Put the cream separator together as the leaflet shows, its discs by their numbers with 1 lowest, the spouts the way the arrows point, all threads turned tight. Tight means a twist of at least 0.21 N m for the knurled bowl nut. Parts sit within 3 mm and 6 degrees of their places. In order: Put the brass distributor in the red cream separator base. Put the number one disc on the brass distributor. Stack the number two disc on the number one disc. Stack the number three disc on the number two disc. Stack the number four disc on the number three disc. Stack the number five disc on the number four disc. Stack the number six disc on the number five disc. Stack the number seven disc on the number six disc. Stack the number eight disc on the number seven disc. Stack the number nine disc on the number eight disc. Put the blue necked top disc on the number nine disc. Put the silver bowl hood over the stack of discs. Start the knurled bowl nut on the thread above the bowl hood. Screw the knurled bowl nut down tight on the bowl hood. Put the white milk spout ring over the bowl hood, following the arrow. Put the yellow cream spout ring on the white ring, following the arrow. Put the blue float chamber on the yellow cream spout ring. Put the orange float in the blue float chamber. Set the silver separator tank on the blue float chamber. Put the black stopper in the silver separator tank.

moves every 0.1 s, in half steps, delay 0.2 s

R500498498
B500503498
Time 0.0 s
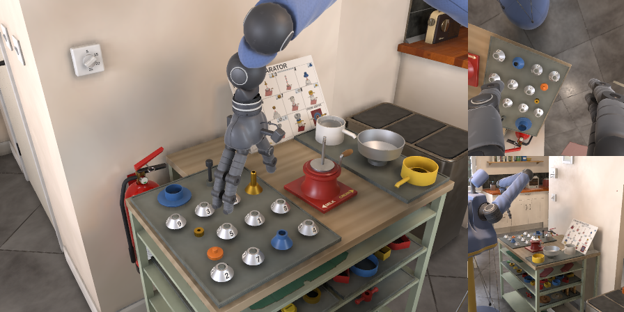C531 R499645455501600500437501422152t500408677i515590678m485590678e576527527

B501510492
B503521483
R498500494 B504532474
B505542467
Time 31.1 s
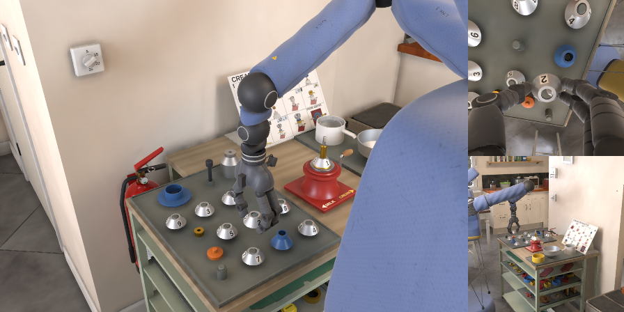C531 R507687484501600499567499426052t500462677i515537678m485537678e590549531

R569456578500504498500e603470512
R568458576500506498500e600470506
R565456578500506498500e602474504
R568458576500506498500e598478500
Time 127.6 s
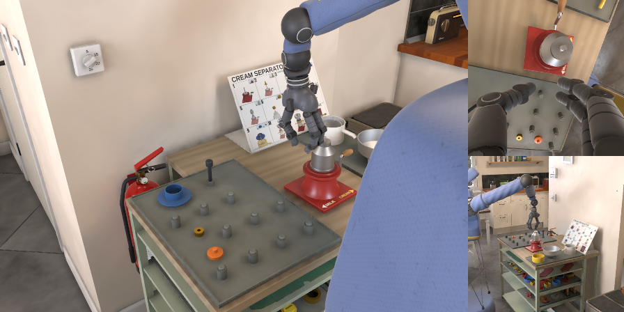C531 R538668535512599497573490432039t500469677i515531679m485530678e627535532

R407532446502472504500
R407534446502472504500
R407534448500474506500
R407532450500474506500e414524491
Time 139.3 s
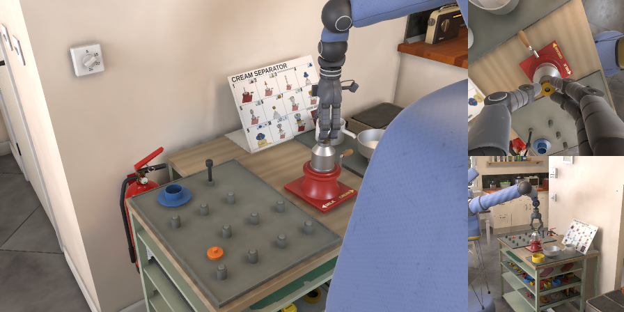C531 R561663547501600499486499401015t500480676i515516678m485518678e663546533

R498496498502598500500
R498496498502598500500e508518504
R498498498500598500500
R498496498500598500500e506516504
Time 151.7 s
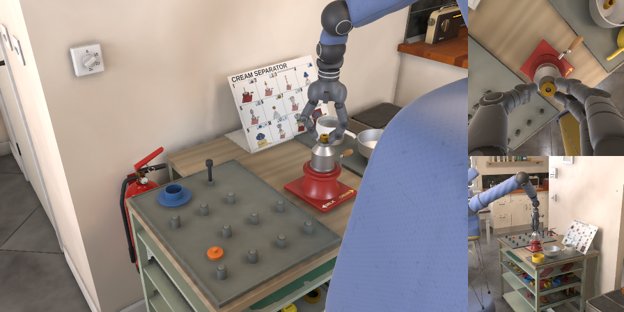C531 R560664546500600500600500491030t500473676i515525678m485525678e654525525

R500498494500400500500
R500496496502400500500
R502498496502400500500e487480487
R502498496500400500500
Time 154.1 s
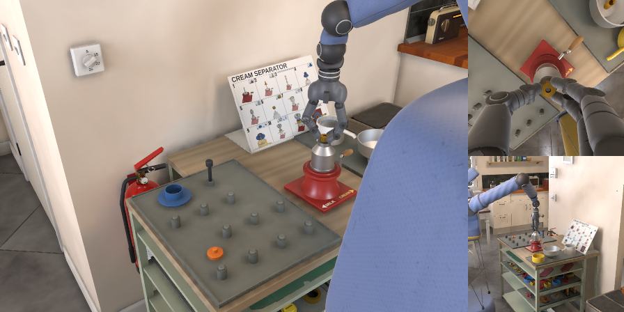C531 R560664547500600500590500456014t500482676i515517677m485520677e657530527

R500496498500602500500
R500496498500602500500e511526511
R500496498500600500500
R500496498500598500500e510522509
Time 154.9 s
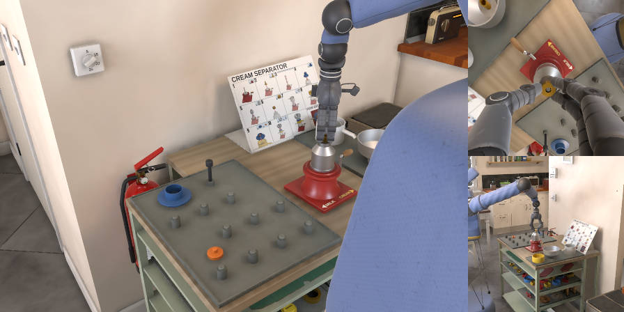C531 R561664547501600499464500407014t500482676i515518678m485520678e661540531

R498496496500598500500
R498496498500596500500e510520507
R498496498500596500500
R498496498502598500500e508518504
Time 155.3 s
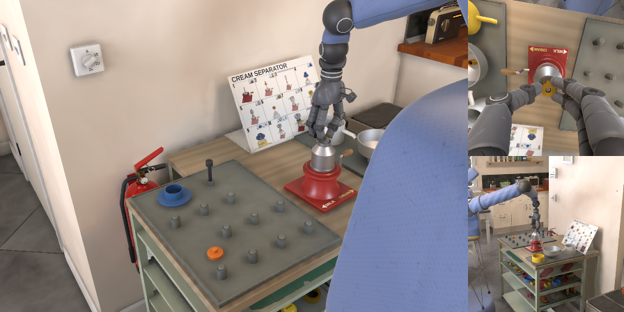C531 R562664546501600499412500453014t500482676i515518677m485520678e663544532

R496496498502598500500
R496496498500598500500e506518506
R496496498500598500500
R496496498500598500500e508516504
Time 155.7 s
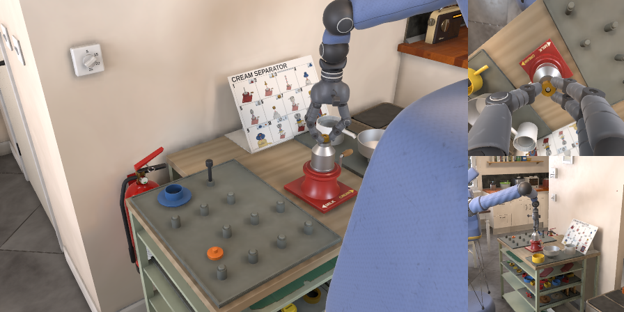C531 R561664546501600500402501522014t500482676i515517677m485520677e664547533

R496496498500596500500
R496496498500598500500
R498496500502576500500e504514504
R498496500502538500500
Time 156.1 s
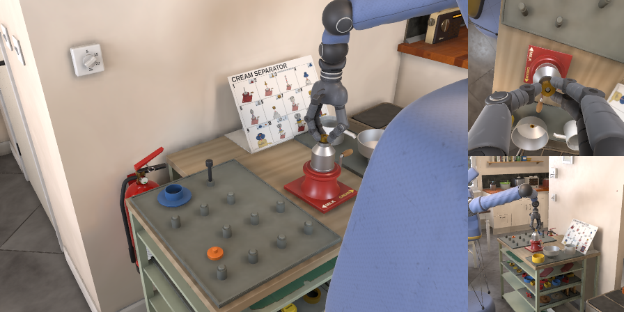C531 R561664545501600499441501580014t500482676i515517677m485519677e664551535

hold
hold
Rt500511496i500493497m500494498e502490496
R500496500500498500500t500504499i500498499m500498499e498482494
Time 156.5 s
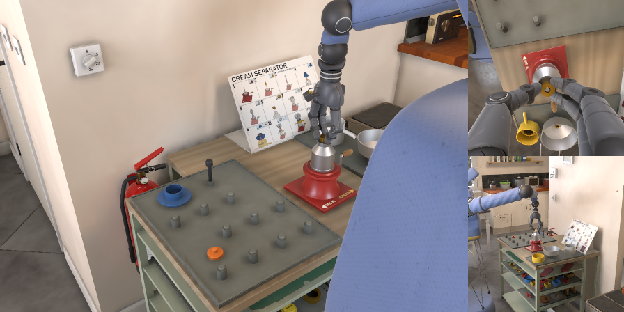C531 R561664545500600500464501593014t500481676i515517677m485519677e664551535

R500496500500492500500t500499500i500501500m500501500e496480494
R500496500500480500500t500498500i500502500m500502500e496480494
R500496500502450500500t500497500i500503500m500503500
R502498498502418500500t500497500i500504500m500505500e498484494
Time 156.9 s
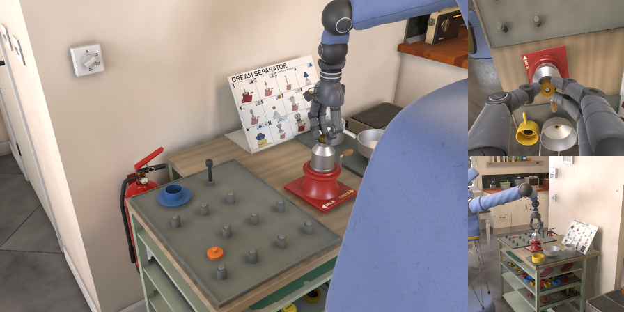C531 R561664545500600499460501592017t500479677i515518678m485520678e663547533

R502498498500402500500t500495499i500506500
R500496500500398500500e496484494
R500496500502400500500
R500496500502400500500t500499500e496484494
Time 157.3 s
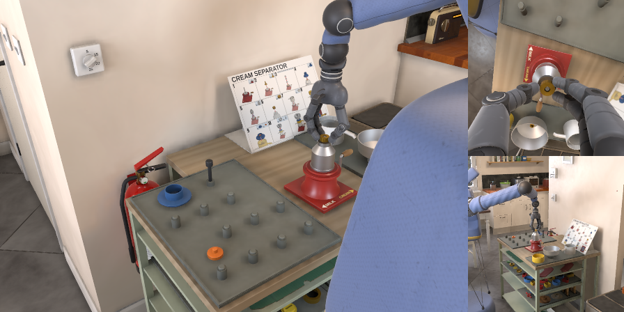C531 R561664546500600499416501554027t500474676i515523678m485524678e663543532

R500498500500402498500
R498496500500406498500
R498498500500408500500
R498498500500404500500
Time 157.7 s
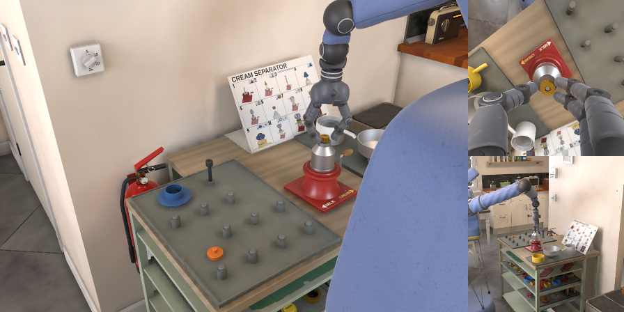C531 R561664546501600499401501485030t500473676i515525678m485525678e661539531

R496496500502402500500
R496496500502400500500
R496498498500400500500e492484496
R496498498500402500500
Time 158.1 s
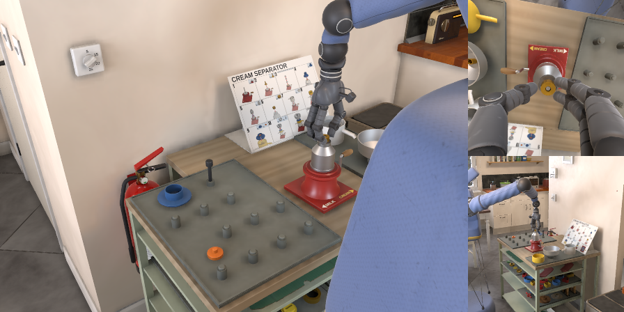C531 R561664547500600500428500431030t500473676i515525678m485525678e661538530

R494496498502400500500
R496498498502400500500e488482493
R496496496500400500500
R496496496500400500500
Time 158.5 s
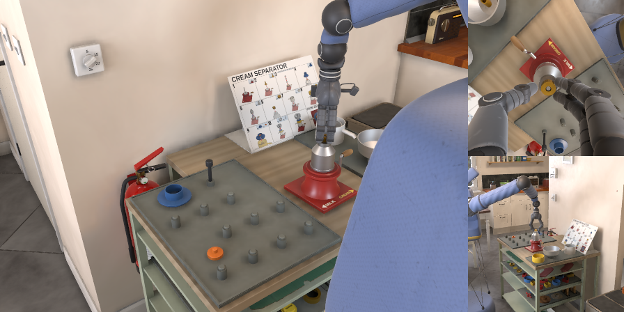C531 R560664547500600500502500400030t500473676i515525678m485525678e658533529

R496496496502400500500e487482491
R498498496502400500500
R496496494500400500500e485478491
R498496494500402500500
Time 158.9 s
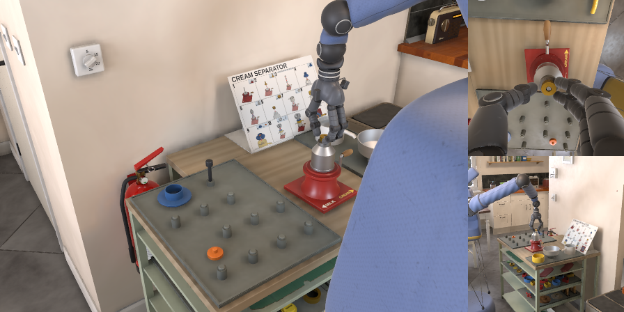C531 R560664547500600500568500427030t500473676i515525678m485525678e655528526

R496496494502402500500
R498498494502400500500e487480489
R498496496500400500500
R500498494500400500500
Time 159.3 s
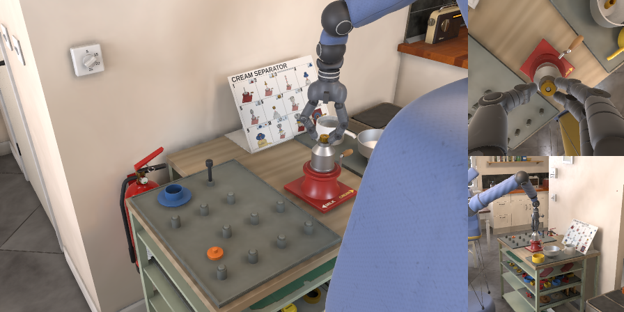C531 R559664546500600500600500491030t500473676i515525678m485525678e652523524

R500496496500400500500e487478489
R502498496502400500500
R500496494502400500500
R500498494500402500500e483480487
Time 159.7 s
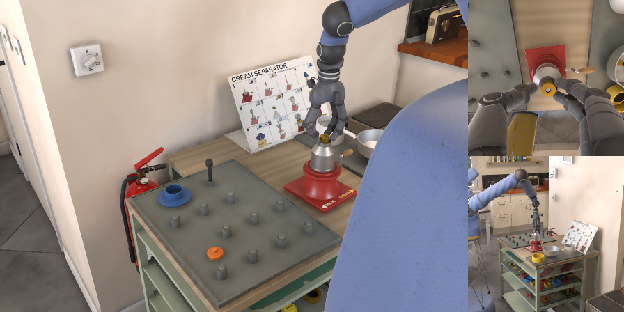C531 R560664546500600499585500553030t500473676i515525678m485525678e650519522

R502496496500406498500t500503500i500497500m500497500
R500498496500434500500t500504500i500496500m500496500e494494498
R500496498500466500500e510512509
R500498498500488500500t500504500i500496500m500500501e515524515
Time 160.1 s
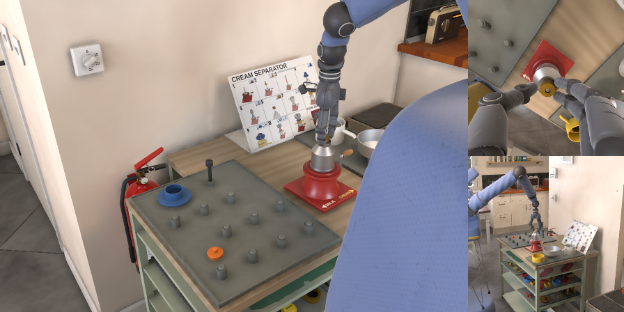C531 R560664545501600500523500597027t500474676i515524678m485524678e646513518

Rt500504500i500496500m500501500e515526515
Ri500496500e515524515
R498498496500508500500t500499500i500496500m500501500e515524515
R498496498500542500500t500501500i500499500m500499500
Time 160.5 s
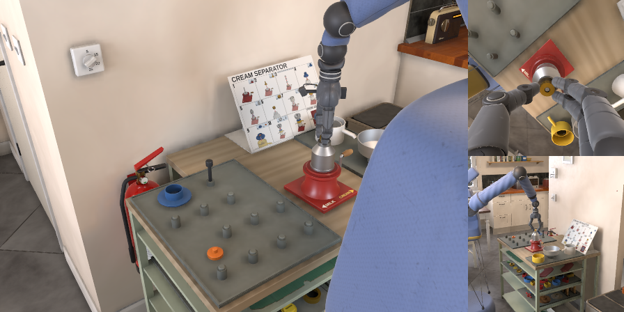C531 R560664546500600499514501599020t500479676i515519678m485523678e650517521

R496498498500580500500t500506498i500496499m500495499
R496498498500598500500t500511496i500493497m500491497
R498498500500602500500t500513495i500490496m500489497e511530515
R498498500500602500500
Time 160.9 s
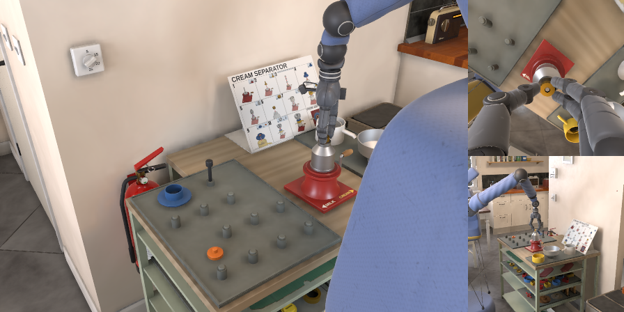C531 R560664545500600499551500586017t500481676i515518678m485522678e653523524

R498496500500604500500t500512496i500490497
R498496500500602500500m500491497e509528515
R498498500500602500500
R498498500500602500500t500512495e509526513
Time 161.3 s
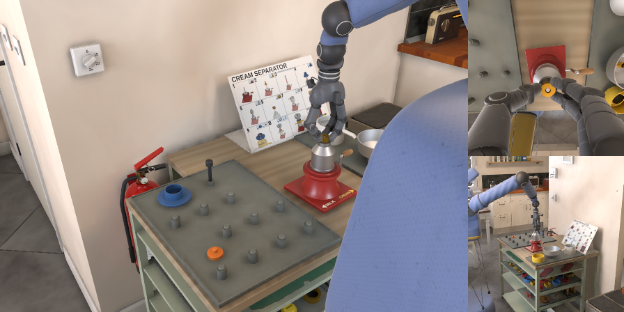C531 R560664546500600500596500528015t500481676i515517677m485520678e655528526

R498498500500602500500
R498498500500602500500e509526511
R500498500500602500500
R500498498500600500500
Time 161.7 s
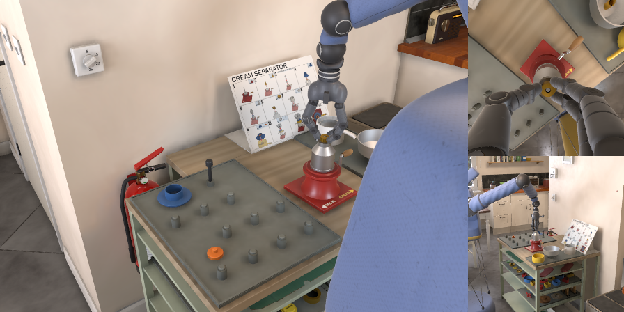C531 R560664547501600500590499456014t500482676i515517678m485520678e657533528

R500498498500600500500e513528511
R500498498500602500500e512522509
R498498498500602500500
R498498498500600502500e512524507
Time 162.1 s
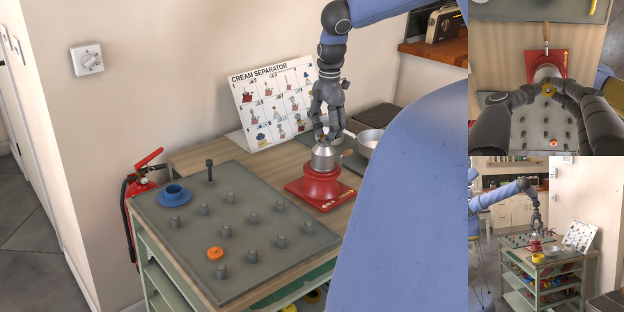C531 R561664547501600499536499407014t500482676i515517678m485520678e660537530

R498498498500598502500
R498498498502596500500
R498498498500598500500e508518506
R498498498500598500500
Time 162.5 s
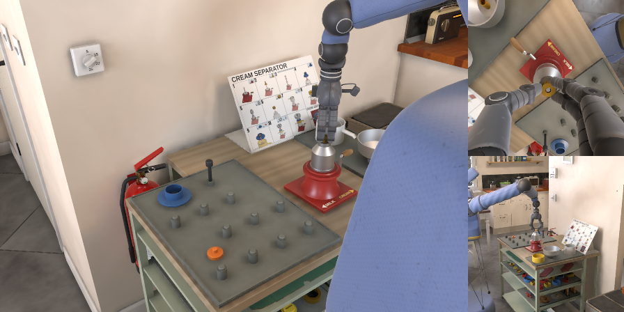C531 R561664547500600499465499406014t500482676i515517678m485520678e662542532

R498498498500598500500
R498498498502598500500e510524507
R496498498502598500500
R496498498500598500500e506518506
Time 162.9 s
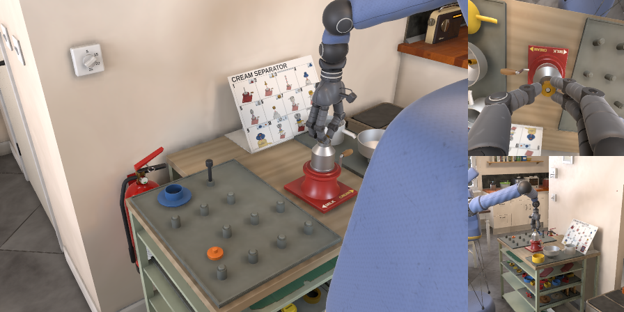C531 R562664546501600499412500452014t500482676i515517678m485520677e663545533

R498498500500598500500
R498498500500596500500
R498498498502598500500e506518504
R498498498502598500500
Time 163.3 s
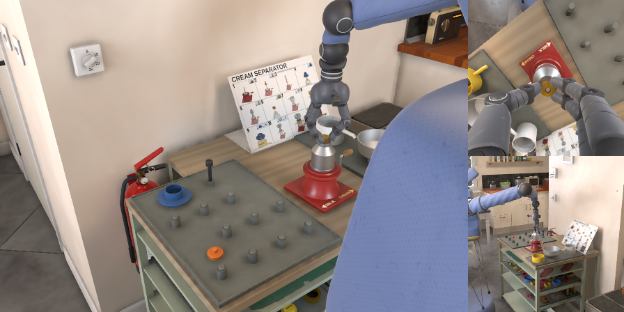C531 R561664546500600499402501521014t500481676i515516677m485520677e665550534

R498498500500598500500e502516504
R498498500500598500500
R498498500500578500500
R500498500500538500500
